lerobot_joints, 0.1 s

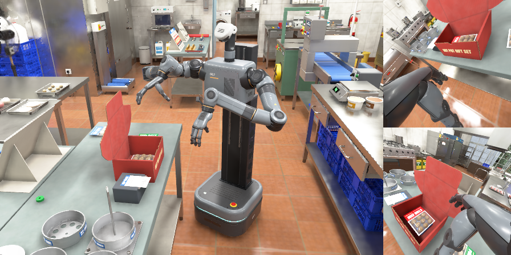R joints 65 63 -44 126 54 -102 112, 579 -144 295, 22 26 -94, 76 -65 -1, 96, tips 17 -31 113, 31 122 113, 6 124 114, -20 123 110. L joints 40 47 -42 129 43 -99 66, 502 94 130, -17 -1 -98, -98 4 17, 96, tips 17 13 122, 29 -106 123, 6 -107 125, -18 -107 121. Torso joints 597. Base. Camera 1661 886 852, -73 -53 -43, -58 81 -2
{"right_j1.pos": 65.1, "right_j2.pos": 63.1, "right_j3.pos": -44.3, "right_j4.pos": 125.7, "right_j5.pos": 54.1, "right_j6.pos": -102.4, "right_j7.pos": 112.1, "right_grip.pos": 100, "right_thumb_x.pos": 16.9, "right_thumb_y.pos": -30.6, "right_thumb_z.pos": 112.8, "right_index_x.pos": 30.9, "right_index_y.pos": 122.4, "right_index_z.pos": 112.8, "right_middle_x.pos": 5.6, "right_middle_y.pos": 123.6, "right_middle_z.pos": 113.7, "right_ring_x.pos": -19.7, "right_ring_y.pos": 123.1, "right_ring_z.pos": 110.0, "left_j1.pos": 40.3, "left_j2.pos": 47.2, "left_j3.pos": -41.7, "left_j4.pos": 129.4, "left_j5.pos": 42.8, "left_j6.pos": -99.4, "left_j7.pos": 65.8, "left_grip.pos": 100, "left_thumb_x.pos": 16.9, "left_thumb_y.pos": 12.6, "left_thumb_z.pos": 122.0, "left_index_x.pos": 29.1, "left_index_y.pos": -106.0, "left_index_z.pos": 123.5, "left_middle_x.pos": 5.6, "left_middle_y.pos": -106.9, "left_middle_z.pos": 124.6, "left_ring_x.pos": -18.0, "left_ring_y.pos": -107.0, "left_ring_z.pos": 121.0, "t1.pos": 597.3, "forward.pos": 0.0, "left.pos": 0.0, "turn_left.pos": 0.0}

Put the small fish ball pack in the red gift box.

{"right_j1.pos": 67.2, "right_j2.pos": 71.0, "right_j3.pos": -37.4, "right_j4.pos": 132.3, "right_j5.pos": 67.3, "right_j6.pos": -103.3, "right_j7.pos": 108.0, "right_grip.pos": 100, "right_thumb_x.pos": 17.0, "right_thumb_y.pos": -30.6, "right_thumb_z.pos": 112.8, "right_index_x.pos": 30.5, "right_index_y.pos": 122.4, "right_index_z.pos": 112.7, "right_middle_x.pos": 5.6, "right_middle_y.pos": 123.5, "right_middle_z.pos": 114.4, "right_ring_x.pos": -19.2, "right_ring_y.pos": 123.2, "right_ring_z.pos": 110.0, "left_j1.pos": 40.3, "left_j2.pos": 47.2, "left_j3.pos": -41.7, "left_j4.pos": 129.4, "left_j5.pos": 42.8, "left_j6.pos": -99.4, "left_j7.pos": 65.8, "left_grip.pos": 100, "left_thumb_x.pos": 16.9, "left_thumb_y.pos": 12.6, "left_thumb_z.pos": 122.0, "left_index_x.pos": 29.1, "left_index_y.pos": -106.0, "left_index_z.pos": 123.5, "left_middle_x.pos": 5.6, "left_middle_y.pos": -106.9, "left_middle_z.pos": 124.6, "left_ring_x.pos": -18.0, "left_ring_y.pos": -107.0, "left_ring_z.pos": 121.0, "t1.pos": 597.2, "forward.pos": 0.0, "left.pos": 0.0, "turn_left.pos": 0.0}
